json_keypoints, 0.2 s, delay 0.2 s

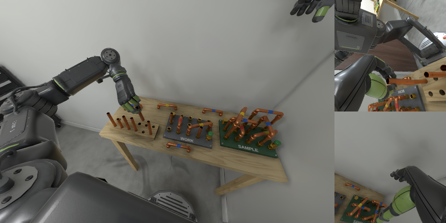R 551 -180 522, 0 0 -100, 100 -4 0, 96, tips 15 -12 123, 21 106 124, 4 106 125, -13 107 122, -28 104 102. L 383 263 198, 16 -48 -87, 93 36 -3, 7, tips 15 -34 124, 24 -58 126, 6 -54 124, -10 -40 58, -21 -41 52. Base. Camera 98 27 559, 64 22 -74, 32 -95 0
{"right": {"points": [551.6, -179.7, 642.3, 493.1, -177.9, 522.6, 609.0, -182.2, 522.0], "thumb": [15.0, -12.0, 123.1], "index": [21.1, 105.6, 124.2], "middle": [4.0, 106.3, 125.3], "ring": [-12.5, 106.7, 121.6], "little": [-28.1, 104.4, 102.2]}, "left": {"points": [364.4, 320.1, 302.0, 395.7, 267.9, 197.7, 370.4, 258.0, 198.6], "thumb": [14.7, -33.8, 123.7], "index": [23.5, -57.6, 125.6], "middle": [5.7, -54.4, 124.2], "ring": [-9.6, -40.4, 57.8], "little": [-21.5, -40.6, 52.2]}, "base": [0.0, 0.0, 0.000]}

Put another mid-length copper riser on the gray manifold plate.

{"right": {"points": [552.1, -180.0, 642.0, 493.6, -178.3, 522.3, 609.5, -182.6, 521.8]}, "left": {"points": [375.4, 267.9, 365.7, 413.7, 223.9, 260.4, 397.3, 212.5, 261.1], "thumb": [16.6, -48.1, 118.8], "index": [21.6, -47.3, 121.8], "middle": [5.6, -48.0, 121.2], "ring": [-10.6, -41.5, 56.6], "little": [-21.2, -40.9, 51.7]}}
